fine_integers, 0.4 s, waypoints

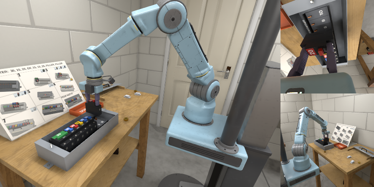R 499 304 1045, -1 0 -100, -100 4 1, 43. Camera 104 747 1325, 35 -86 -37, -91 -40 6
49939,30354,104453,21758,-22593,-44,4302

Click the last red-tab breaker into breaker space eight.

49936,30823,104150,22100,-22304,-77,3348
